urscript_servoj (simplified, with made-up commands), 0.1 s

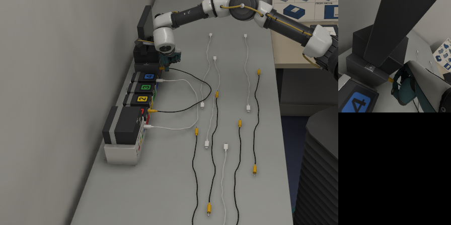R joints -40 133 50 -68 75 -75, 476 -639 890, 3 -2 -100, -54 -84 0, 0, tips 15 41 107, 19 54 109, 7 45 63, -10 43 56, -22 42 51. Torso joints 193. Base. Camera 966 748 1815, -26 -75 -62, -92 38 -8
servoj([-0.6977, 2.3158, 0.8671, -1.1832, 1.3172, -1.3142])
rq_move(255)
set_thumb([0.015, 0.041, 0.107])
set_index([0.019, 0.054, 0.109])
set_middle([0.007, 0.045, 0.063])
set_ring([-0.010, 0.043, 0.056])
set_little([-0.022, 0.042, 0.051])
set_torso([0.193])
set_base([0.000, 0.000, 0.0000])

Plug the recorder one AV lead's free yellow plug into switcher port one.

servoj([-0.7002, 2.3169, 0.8598, -1.1790, 1.3184, -1.3199])
set_thumb([0.023, 0.069, 0.081])
set_index([0.027, 0.024, 0.081])
set_ring([-0.010, 0.043, 0.057])
set_base([0.000, 0.000, 0.0003])
